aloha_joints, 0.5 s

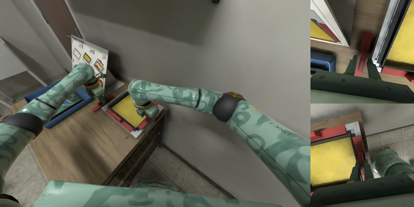R joints 78 -2 -86 85 103 -119 158, 440 63 62, 12 -9 -99, -55 -84 1, 11. L joints 55 42 -41 76 98 -120 25, 545 369 34, 0 -1 -100, -56 -83 0, 30. Torso joints 313. Base. Camera 152 6 523, 63 5 -77, 8 -100 0
[0.962, 0.739, -0.715, 1.334, 1.703, -2.092, 0.444, 0.27, 1.360, -0.027, -1.504, 1.479, 1.789, -2.079, 2.758, 0.10, 0.313, 0.000, 0.000, 0.000]

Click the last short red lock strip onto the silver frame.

[0.967, 0.736, -0.720, 1.332, 1.699, -2.098, 0.449, 0.00, 1.360, -0.027, -1.504, 1.480, 1.789, -2.079, 2.758, 0.00, 0.313, 0.000, 0.000, 0.000]
